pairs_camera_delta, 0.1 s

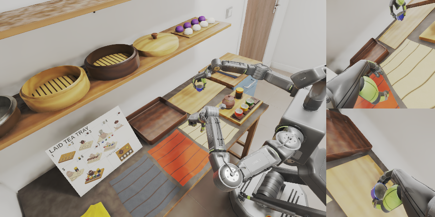R 268 -157 1391, 9 75 66, -89 -24 40, 43, tips 15 17 124, 23 74 125, 6 76 125, -10 42 57, -22 42 51. L 202 108 1085, 11 75 65, 52 51 -68, 47, tips 15 -16 124, 24 -78 125, 6 -78 125, -10 -40 66, -21 -39 59. Base. Camera 939, -11 -75 -66

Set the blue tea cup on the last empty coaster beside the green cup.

R: position x=+36 y=-15 z=-15 rotation rx=-0.2 ry=-1.7 rz=-1.6 grip=-15 thumb thumb_x=+1 thumb_y=+14 thumb_z=-2 index index_x=-1 index_y=-6 index_z=-1 middle middle_x=+0 middle_y=-7 middle_z=-2 ring ring_x=+0 ring_y=+1 ring_z=-1 little little_x=+0 little_y=+0 little_z=+0 | L: position x=+0 y=+0 z=+0 grip=+1 thumb thumb_x=+0 thumb_y=+1 thumb_z=+0 index index_x=+0 index_y=+0 index_z=+0 middle middle_x=+0 middle_y=+0 middle_z=+0 ring ring_x=+0 ring_y=+0 ring_z=+1 little little_x=+0 little_y=+0 little_z=+0 | base forward=+0 left=+0 turn_left=+0.0
